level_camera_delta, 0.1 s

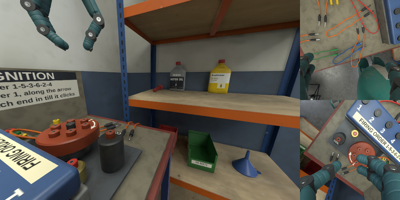R -153 -67 221, 0 100 0, -93 0 -37, 27, tips 0 -25 145, 12 20 146, -12 20 146. L -304 -121 -179, -1 100 4, 68 -2 73, 126, tips 0 75 145, 12 -74 147, -12 -74 147. Base. Head -46 14. Camera 1071, 0 24 97, 100 0 0

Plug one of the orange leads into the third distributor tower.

R500501500500500500499t500501500i500501500m500501500 L484498499506497501500
